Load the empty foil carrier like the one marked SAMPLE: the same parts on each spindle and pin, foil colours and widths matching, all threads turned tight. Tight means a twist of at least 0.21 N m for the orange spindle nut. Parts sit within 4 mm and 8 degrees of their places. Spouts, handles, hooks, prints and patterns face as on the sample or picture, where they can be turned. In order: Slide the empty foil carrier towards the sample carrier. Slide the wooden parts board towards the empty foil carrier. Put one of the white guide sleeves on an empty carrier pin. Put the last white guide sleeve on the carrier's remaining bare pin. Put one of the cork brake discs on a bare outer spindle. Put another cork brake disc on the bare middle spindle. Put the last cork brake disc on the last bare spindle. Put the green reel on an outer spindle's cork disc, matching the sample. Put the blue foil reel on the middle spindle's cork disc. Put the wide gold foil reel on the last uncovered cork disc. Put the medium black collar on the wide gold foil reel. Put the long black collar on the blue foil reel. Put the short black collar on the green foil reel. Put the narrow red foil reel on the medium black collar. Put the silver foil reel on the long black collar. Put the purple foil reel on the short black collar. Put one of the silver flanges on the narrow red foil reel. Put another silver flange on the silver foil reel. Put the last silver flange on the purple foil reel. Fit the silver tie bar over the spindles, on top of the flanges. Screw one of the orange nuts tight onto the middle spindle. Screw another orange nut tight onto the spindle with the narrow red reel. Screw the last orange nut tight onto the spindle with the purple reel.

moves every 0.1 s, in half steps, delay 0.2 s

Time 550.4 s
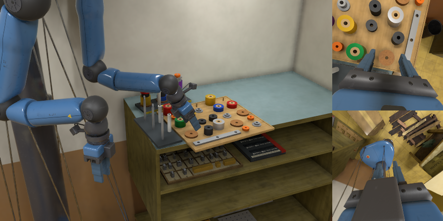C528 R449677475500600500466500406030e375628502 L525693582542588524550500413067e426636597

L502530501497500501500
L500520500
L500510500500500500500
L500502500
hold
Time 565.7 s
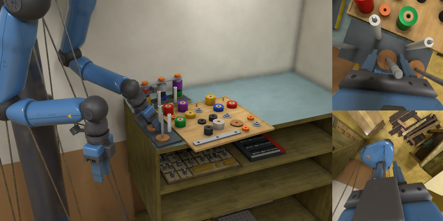C528 R449677475500600500466500406030e375628502 L485699593538588529561500421067e397627616

hold
hold
L500482500
L500460500
L504436501500496500500
L511418504500494500500
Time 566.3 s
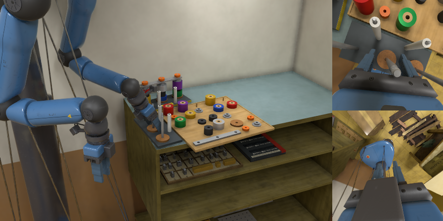C528 R449677475500600500466500406030e375628502 L485695593538588529561500421067e396626616

L530412505500492500500
L550418507500490500500
L572436510500490500500
L590456514502488501500
L598476514502488501500
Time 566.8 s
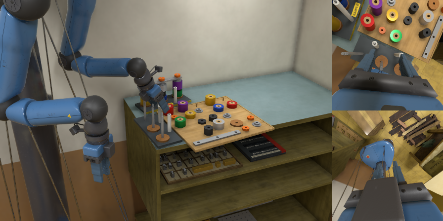C528 R449677475500600500466500406030e375628502 L496674594536588531567499425067e402630608

L601490513500488500500
L602502515500488500500
L602510515501488498500
L598518514501488498500
L598522514500488500500
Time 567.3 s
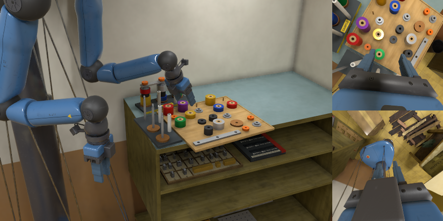C528 R449677475500600500466500406030e375628502 L523672598531588535575500434067e429636595

L597526512500488500500
L597530512501488498500
L594534513501488498500
L594536513501490498500
L591538510500490500500
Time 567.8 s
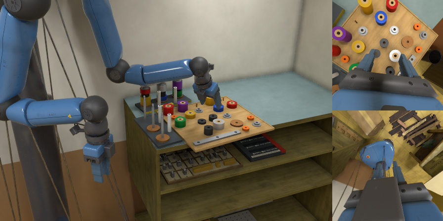C528 R449677475500600500466500406030e375628502 L550680602527588539582500443067e456633591

L585538510500492500500
L573534508501494498500
L557528505499496497500
L539520504
L522512503
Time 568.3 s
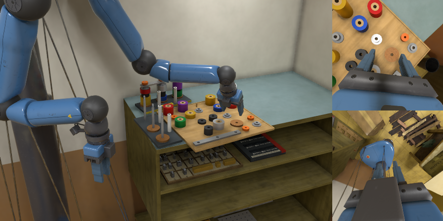C528 R450677475500600500466500406030e375628502 L572689605524588541586500449067e479623589

L508504500500500500500
hold
hold
hold
hold
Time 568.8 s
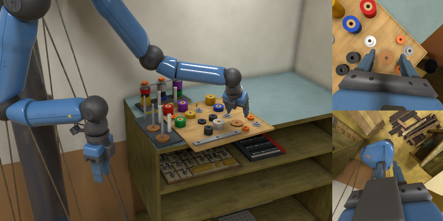C528 R449677475500600500466500406030e375628502 L575690606524588541586500449067e483621589

L501514498501498498500
L503528499
L503538499
L500540500
L500532500
L500520500
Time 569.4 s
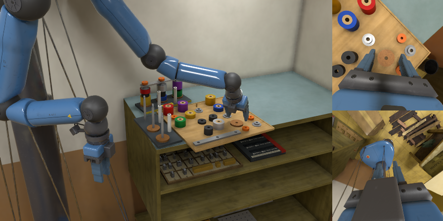C528 R449677475500600500466500406030e375628502 L575697605524588542587500450067e487618589

L500508500
hold
hold
L500500500500500500482
hold
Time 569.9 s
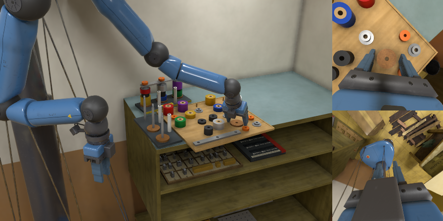C528 R449677475500600500466500406030e375628502 L575701605524588542587500450067e488617589

hold
hold
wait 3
L498500499500500500493
L498500499500500500504
hold
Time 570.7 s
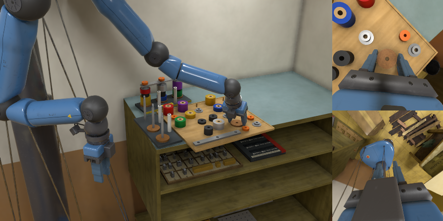C528 R449677475500600500466500406030e375628502 L575701605524588542587500450054e488617589

hold
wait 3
L496482501
L487464502
L472444504500498500500
L455430505500494500500
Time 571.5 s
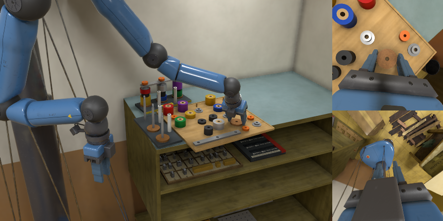C528 R450677475500600500466500406030e375628502 L574697605524588542587500450054e484620589

L440424504502494501500
L432424504501494503500
L425428506499492502500
L418434508500492500500
L412446508502492501500
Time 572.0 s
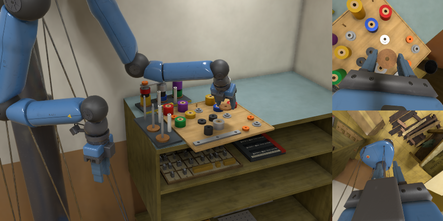C528 R449677475500600500466500406030e375628502 L558677607522588542589499455054e466630591

L405456508501492503500
L399466508499490502500
L396476509500490500500
L395488509502492501500
L393496508501492503500
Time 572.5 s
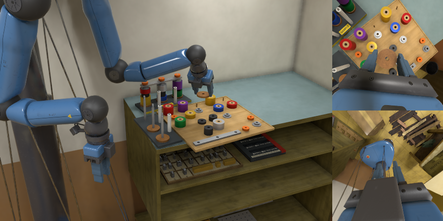C528 R449677475500600500466500406030e375628502 L532666609519588544592499462054e444636593

L395500509499492502500
L395502509500490500500
L395504509500492500500
L395504509499492502500
L397504508501492503500
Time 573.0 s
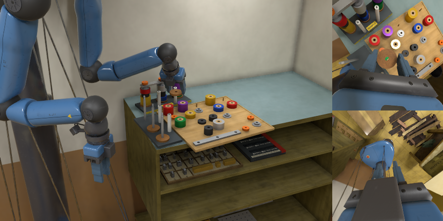C528 R449677475500600500466500406030e375628502 L503666611516588545595499468054e417635597

L401504507502494501500
L416504507500496500500
L431504506
L453504504500498500500
L472502502
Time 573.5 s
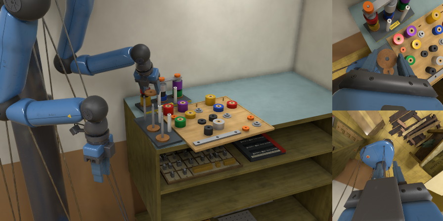C528 R449677475500600500466500406030e375628502 L478667613513588546596500473054e393627603

L487500500499498502500
hold
L502500501
hold
hold
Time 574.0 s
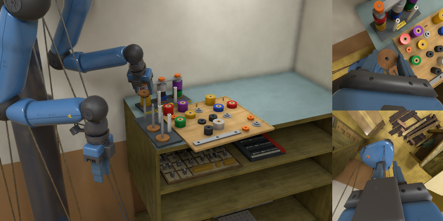C528 R449677475500600500466500406030e375628502 L474667613512588546597500474054e390625605

hold
hold
L498508499
L498518499
L498526499
L500534500
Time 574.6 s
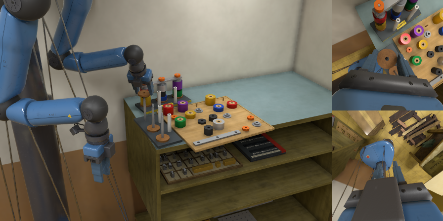C528 R449677475500600500466500406030e375628502 L474669613512588546597500474054e389625605

L500550500
L500564500
L500576500
L500580500
L500574500
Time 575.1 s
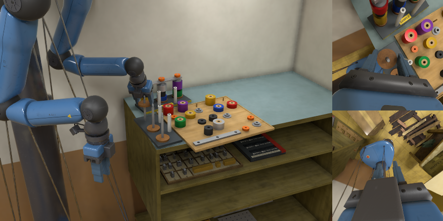C528 R449677475500600500466500406030e375628502 L474684613512588546597501474054e390625605

L501562498
L501544498
L500526500501500498513
L500510500
hold
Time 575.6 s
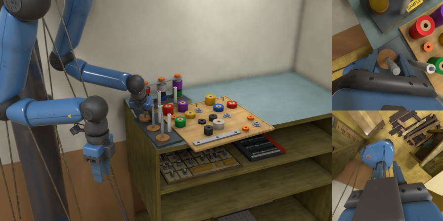C528 R449677475500600500466500406030e375628502 L474699613512588547597500474054e392626605

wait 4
L500500500
hold
hold
L500484500499500502494
L500462500499498502500
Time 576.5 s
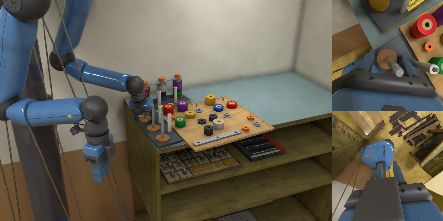C528 R449677475500600500466500406030e375628502 L474699613513588547597500474067e392626605

L500438500500492500500
L500420500501486498500
L504408499501482496500
L513402498502480492500
L526404496503476490500
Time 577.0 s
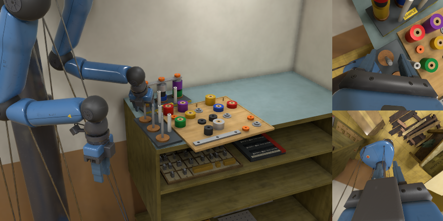C528 R449677475500600500466500406030e375628502 L474684613510588547598499481061e391626605

L538412491502474488500
L559434487500474487500
L575460482500474487500
L584494480499474489500
L586524479495476494500
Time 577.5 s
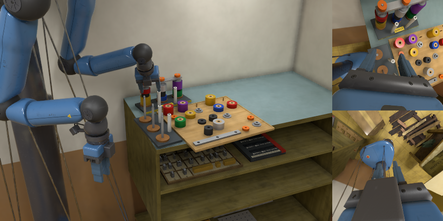C528 R449677475500600500466500406030e375628502 L485662611508586550599489504061e408633601

L577550482493476502500
L562568484493476508500
L548580486496478511500
L537582489496482511500
L526570491496486511500
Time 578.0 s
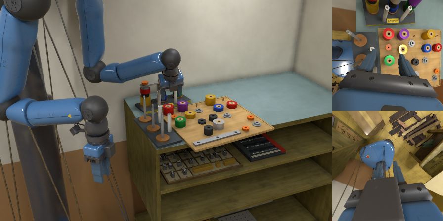C528 R449677475500600500466500406030e375628502 L505674606495588547596490527061e433636594

L518556495496490511500
L512540495498494508500
L505524497
L501510498500498500500
L500502500
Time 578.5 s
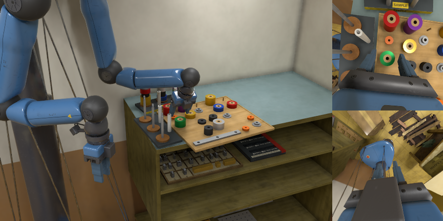C528 R449677475500600500466500406030e375628502 L511690604482588544593500538061e443636592

hold
hold
hold
L503516499
L504532499
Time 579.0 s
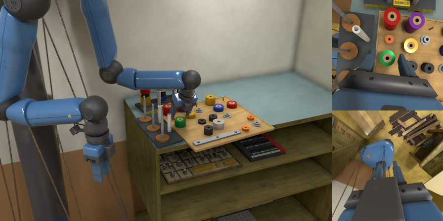C528 R449677475500600500466500406030e375628502 L511691604482588544592500538061e443636592

L504534501
L502526501
L500514500
hold
hold
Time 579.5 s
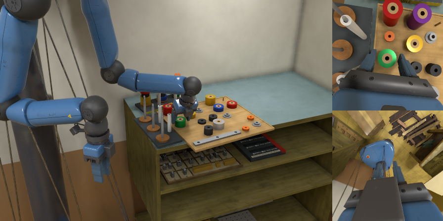C528 R449677475500600500466500406030e375628502 L512698604481588544592500538061e445636592

L498498499500500500482
hold
hold
hold
hold
hold
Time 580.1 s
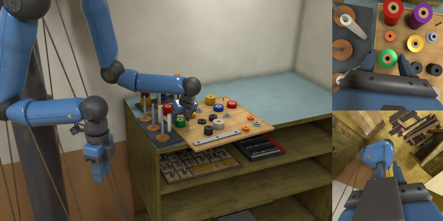C528 R449677475500600500466500406030e375628502 L511698604482588544592500538049e444636592

hold
L500500500500500500492
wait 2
L495482503500504500500
L488460505500508500500
L475438507500516500500
L462420509502524501500
L453408510502532501500
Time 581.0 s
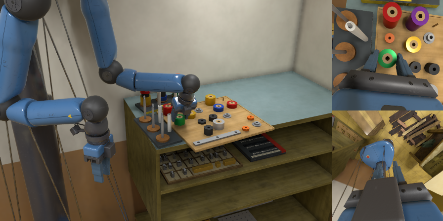C528 R450677475500600500466500406030e375628502 L510692604484588545594500534049e439636593

L450404514500538500500
L443410516503540499500
L436422516503540499500
L425448518502538501500
L418474520501534503500
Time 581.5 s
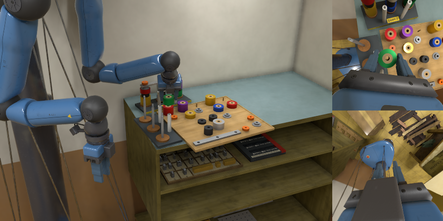C528 R449677475500600500466500406030e375628502 L496668608500588548600499501049e418635598

L423494518501526503500
L433504515499520502500
L453506510499512502500
L473504506500506500500
L489502503
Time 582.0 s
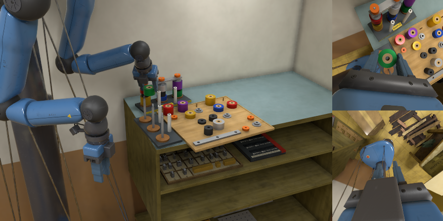C528 R449677475500600500466500406030e375628502 L476663612511588546597500476049e393627605

hold
hold
hold
hold
hold
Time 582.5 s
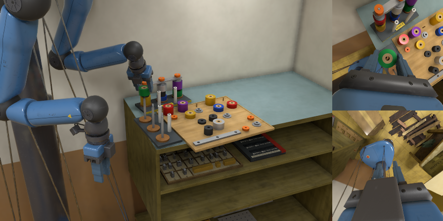C528 R449677475500600500466500406030e375628502 L474664613512588546597500474049e390625605

hold
L498508499
L496518501
L496524501
L500528500500502500500
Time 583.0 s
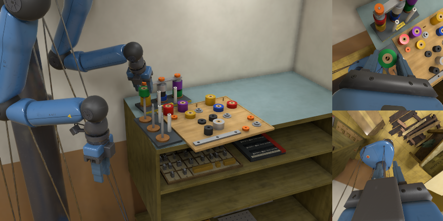C528 R449677475500600500466500406030e375628502 L474666613512588546597500474049e390625606

L500542500
L500558500
L498572499
L498578499
L500572500
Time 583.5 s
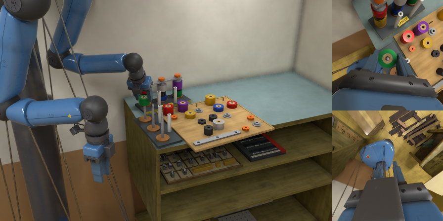C528 R449677475500600500466500406030e375628502 L473680613513588546596500473049e389624606

L499560502
L498540499
L498524499500500500512
L499512502
hold
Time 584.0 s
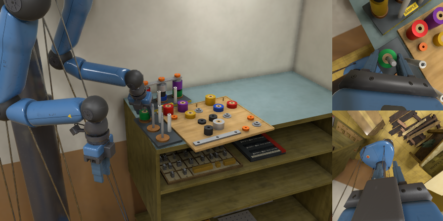C528 R449677475500600500466500406030e375628502 L473694613513588546596500473049e390625606

hold
hold
hold
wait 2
L501482498
L501460498
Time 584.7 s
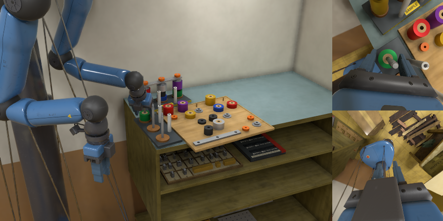C528 R449677475500600500466500406030e375628502 L473694613513588546596500473061e390625605

L500434500
L504416501
L517414505500502500500
L536422511
L563444520502502501500
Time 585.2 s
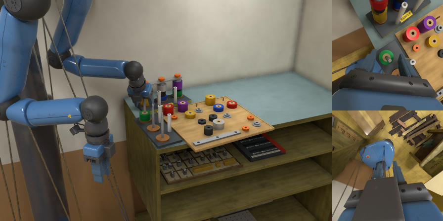C528 R449677475500600500466500406030e375628502 L474679613513588546596500473061e389625605

L586468527502504501500
L599486533
L602496534500504500500
L601500534500504500500
L599502533500504500500
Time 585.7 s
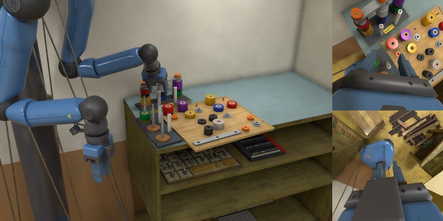C528 R449677475500600500466500406030e375628502 L495668620514588546595500470061e411634595

L599506531501504498500
L599514531501504498500
L597524530500504500500
L595532530500504500500
L594540529501504498500
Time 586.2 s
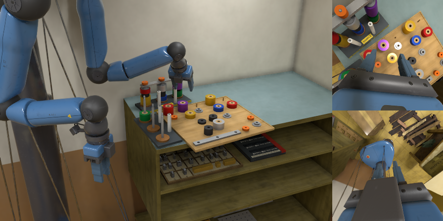C528 R449677475500600500466500406030e375628502 L522670629516588545594500467061e438636595

L590544528501504498500
L586546525501504498500
L583544524501504498500
L571538522
L556530515498502499500
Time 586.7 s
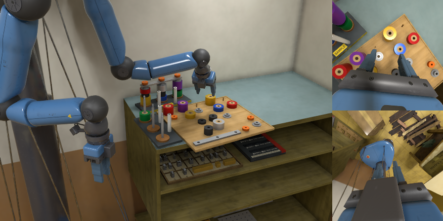C528 R449677475500600500466500406030e375628502 L547682637517588545593501463061e460632599

L537522509
L522512505
L510506501
hold
hold
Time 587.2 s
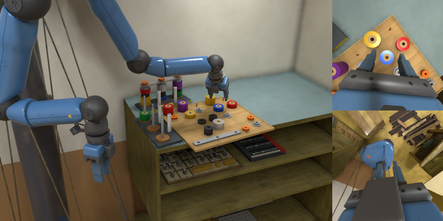C528 R449677475500600500466500406030e375628502 L559688641518588544593501462061e470628601

hold
hold
L500514500500502500500
L498530499501502498500
L498540499
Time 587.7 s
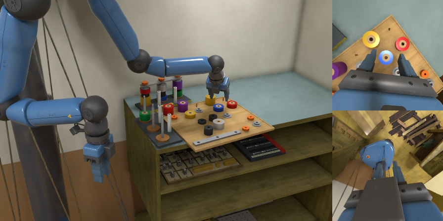C528 R449677475500600500466500406030e375628502 L559689640518588544592500462061e470628601

L498542499
L501534498
L500522500
L500510500
hold
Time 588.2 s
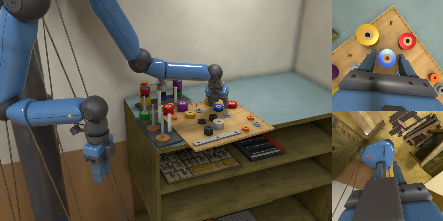C528 R449677475500600500466500406030e375628502 L559699640519588544592500461061e472627601

hold
L498498499500500500482
hold
hold
L500500500
hold
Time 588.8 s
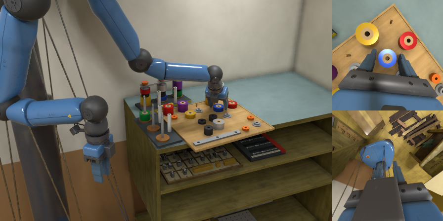C528 R449677475500600500466500406030e375628502 L559699640519588544592500461061e471627601

hold
hold
L500500500500500500493
L500500500500500500504
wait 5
L493486496
L484470491500502500500
L467456479500504500500
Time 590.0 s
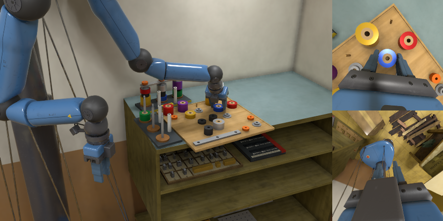C528 R449677475500600500466500406030e375628502 L559699640519588544592500462048e470628601

L449444467500504500500
L437438459500506500500
L432438458499508502500
L430440457499508502500
L432442456500508500500
